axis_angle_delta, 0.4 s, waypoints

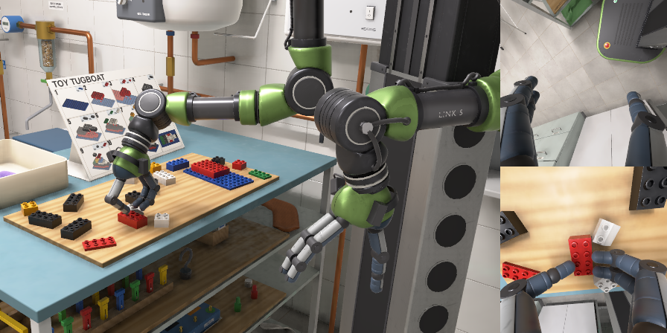R 402 -284 40, 0 0 -100, -79 -61 0, 22, tips 0 -20 129, 12 19 131, -12 19 131. L 149 222 140, 28 0 -96, -96 0 -28, 126, tips 0 75 145, 12 -74 147, -12 -74 147. Base. Camera 470 819 529, -28 -90 -32, -96 28 5

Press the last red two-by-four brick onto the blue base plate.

right position: 0.0 0.0 -1.0; rotation: -0.56 -0.79 -0.23 0.1; gripper: 0.0; thumb: 0.0 0.7 0.0; index: 0.0 -0.7 0.0; middle: 0.0 -0.7 0.0
left position: 0.0 0.0 0.0
base: 0.0 0.0 0.0
